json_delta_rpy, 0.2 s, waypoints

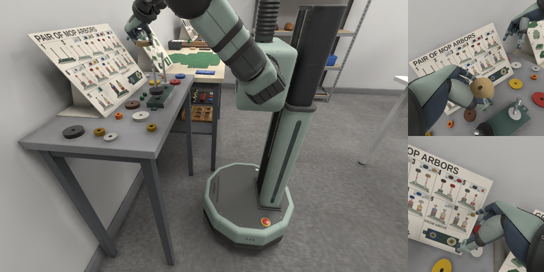R 608 -193 1027, 11 46 -88, 98 -19 2, 55, tips 12 -8 104, 13 83 106, 5 36 62, -9 33 56. L 489 12 1042, -3 -50 -87, -100 5 0, 31, tips 13 -10 104, 12 -68 105, 5 -38 52, -9 -36 47. Base. Camera 177 740 1150, 9 -81 -57, -99 -11 0

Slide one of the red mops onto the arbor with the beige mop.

{"right": {"position": {"x": 58.0, "y": -62.5, "z": -60.6}, "rotation": {"roll": 0.6, "pitch": 0.1, "yaw": -4.8}, "thumb": {"thumb_x": 0.1, "thumb_y": 0.5, "thumb_z": 0.5}, "index": {"index_x": 0.0, "index_y": 2.6, "index_z": -0.7}, "middle": {"middle_x": 0.0, "middle_y": 0.1, "middle_z": -0.3}, "ring": {"ring_x": 0.0, "ring_y": 0.0, "ring_z": 0.1}}, "left": {"position": {"x": -37.7, "y": -63.2, "z": -19.9}, "rotation": {"roll": 0.0, "pitch": 0.0, "yaw": -0.3}, "grip": 0.20, "thumb": {"thumb_x": 0.3, "thumb_y": -9.2, "thumb_z": -0.8}, "index": {"index_x": 1.6, "index_y": 9.1, "index_z": -0.8}, "middle": {"middle_x": 0.0, "middle_y": 0.5, "middle_z": 0.3}, "ring": {"ring_x": 0.0, "ring_y": 0.4, "ring_z": 0.3}}}
